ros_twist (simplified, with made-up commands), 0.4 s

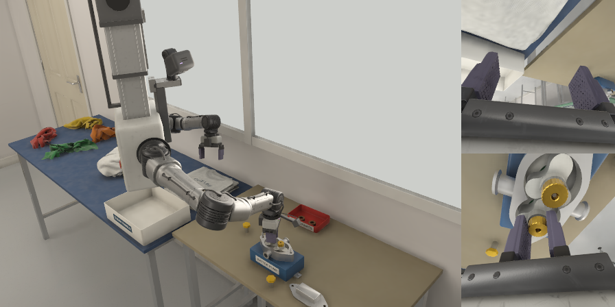R 430 -400 120, 0 0 -100, -50 -86 0, 24. L 326 221 190, -13 -32 -94, 79 -61 9, 94. Base. Camera -3 -1705 1173, 19 87 -45, 97 -25 -6

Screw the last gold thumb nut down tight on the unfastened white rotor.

right_twist: {linear: {x: 0.000, y: 0.000, z: 0.000}, angular: {x: 0.00, y: 0.00, z: -2.04}}
right_gripper: {position: 0.013}
left_twist: {linear: {x: 0.000, y: 0.000, z: 0.000}, angular: {x: 0.00, y: 0.00, z: 0.00}}
left_gripper: {position: 0.094}
cmd_vel: {linear: {x: 0.000, y: 0.000}, angular: {z: 0.000}}
